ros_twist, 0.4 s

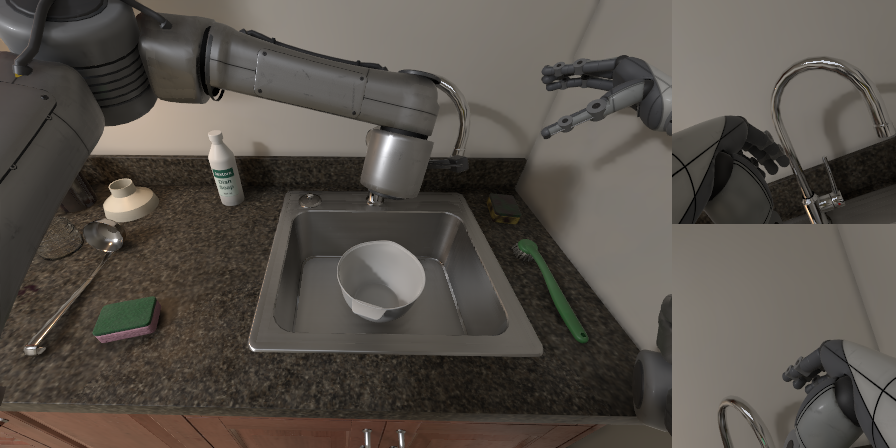R 642 -337 1272, 45 79 -42, 87 -27 41, 104, tips 9 -10 133, 25 112 135, 7 113 135, -11 113 131. L 671 -108 1130, 50 -20 -84, -86 -15 -48, 75, tips 11 -5 134, 25 -96 136, 7 -96 135, -11 -96 132. Camera 141 -1 1432, 76 2 -65, 2 -100 0

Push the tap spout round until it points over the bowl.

right_twist: {linear: {x: 0.000, y: 0.000, z: 0.000}, angular: {x: 0.00, y: 0.00, z: 0.00}}
right_gripper: {position: 0.104}
right_thumb: {thumb_x: 0.000, thumb_y: 0.000, thumb_z: 0.000}
right_index: {index_x: 0.000, index_y: 0.000, index_z: 0.000}
right_middle: {middle_x: 0.000, middle_y: 0.000, middle_z: 0.000}
right_ring: {ring_x: 0.000, ring_y: 0.000, ring_z: 0.000}
left_twist: {linear: {x: 0.033, y: -0.086, z: 0.156}, angular: {x: 0.37, y: -0.28, z: -0.55}}
left_gripper: {position: 0.075}
left_thumb: {thumb_x: 0.000, thumb_y: 0.000, thumb_z: 0.000}
left_index: {index_x: 0.000, index_y: 0.000, index_z: 0.000}
left_middle: {middle_x: 0.000, middle_y: 0.000, middle_z: 0.000}
left_ring: {ring_x: 0.000, ring_y: 0.000, ring_z: 0.000}
